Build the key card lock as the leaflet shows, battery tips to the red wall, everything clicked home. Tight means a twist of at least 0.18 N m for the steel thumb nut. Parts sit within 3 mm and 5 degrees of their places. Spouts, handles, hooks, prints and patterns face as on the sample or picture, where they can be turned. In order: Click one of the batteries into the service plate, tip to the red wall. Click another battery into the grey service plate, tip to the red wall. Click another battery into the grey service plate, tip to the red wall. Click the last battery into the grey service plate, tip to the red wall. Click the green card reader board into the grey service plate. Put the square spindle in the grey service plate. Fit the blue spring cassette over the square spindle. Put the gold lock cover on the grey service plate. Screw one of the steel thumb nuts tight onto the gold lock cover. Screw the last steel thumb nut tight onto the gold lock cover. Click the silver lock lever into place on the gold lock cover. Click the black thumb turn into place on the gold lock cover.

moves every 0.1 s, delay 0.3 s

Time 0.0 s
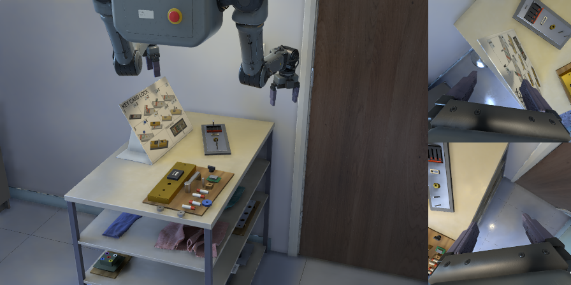C526 R572707777497599511594499533094e532644691 L428686821505600506539503408094e415646730

hold
R498500498 L499500498501502500500
R495500494 L498500495502505501500
R490500486 L496500489504510502500
R485500477 L494500486506514503500
R479501469 L493501483507516504500
R475501463 L493500483507517505500
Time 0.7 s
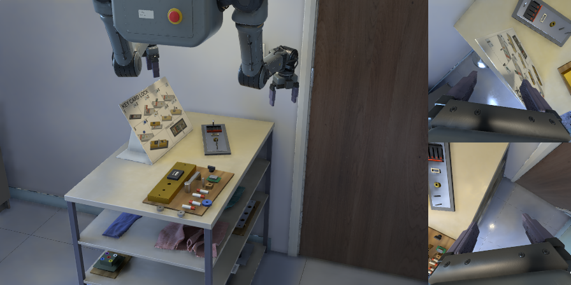C526 R570706775497599511594499533094e531645690 L428686820504600508533506406094e415646728

R473501460 L492500483507517505500
R472501459 L493500483507516505500
R472500459 L493500483506516506500
R473500460 L493500483506516506500
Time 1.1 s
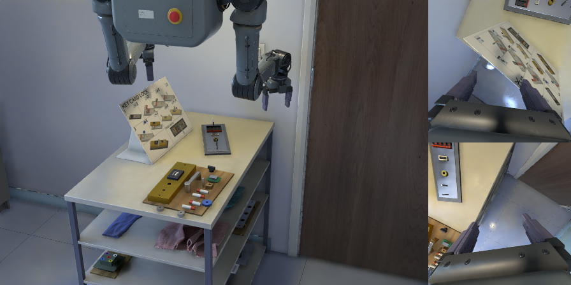C526 R560706761497599511594499533094e525650676 L425685813501598518508518402094e411650717

R473501460 L493500483506516506500
R473501459 L493500483506516507500
R473500460 L493499484506516508500
R472500460 L493499484506516508500
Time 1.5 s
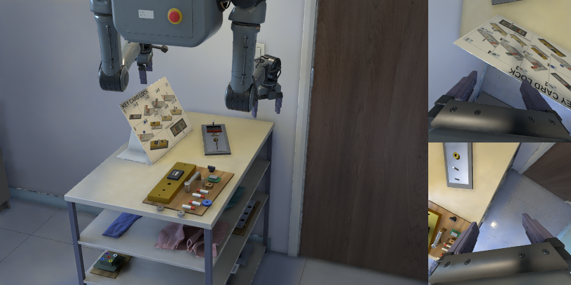C526 R546706740497599511594499533094e517653650 L421685804498596529479528406094e403653702

R472501460 L493500483506515508500
R473501460 L493500483505515508500
R475500463 L492499484505515509500
R479500469 L493499484505515509500
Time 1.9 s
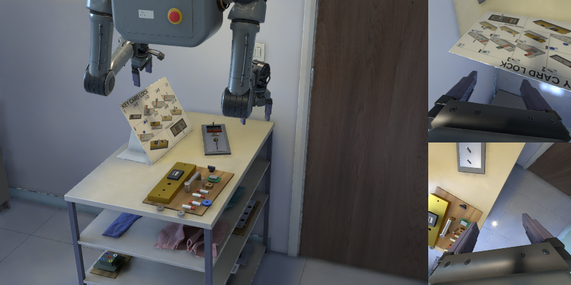C526 R536706725497599511594499533094e514650635 L418685798495592538456532416094e394652695

R483501477 L494499486505513508500
R489500485 L496500489503509506500
R495500493 L497500494501505503500
L500500498501502501500
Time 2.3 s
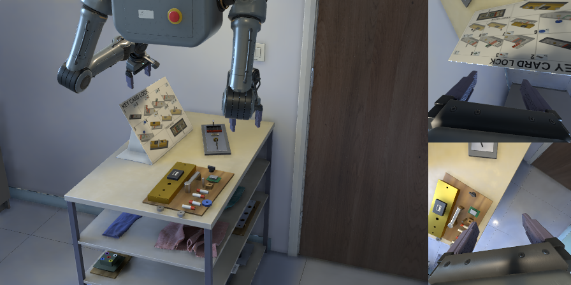C526 R525707710497599511594499533094e514644618 L415685790492588547434530431094e373646690

hold
L499500501500500500500
hold
hold
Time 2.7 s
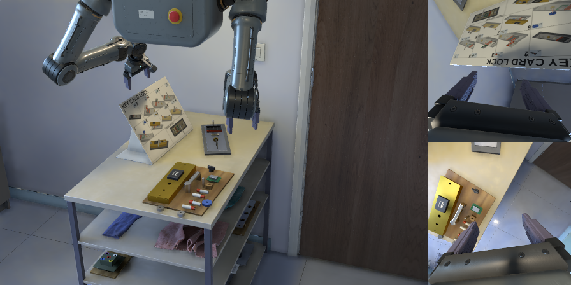C526 R523707707497599511594499533094e515642613 L414685788491586550428529437094e360639692

hold
hold
B502496501
B505490503
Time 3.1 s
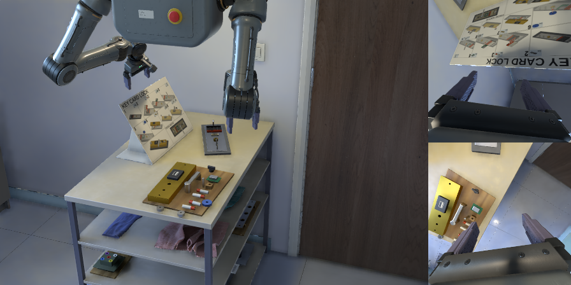C526 R523707707497599511594499533094e515642613 L414685788491587549428529437094e361639692

L502500500 B509484505
B512477506
B515471508
B518466510
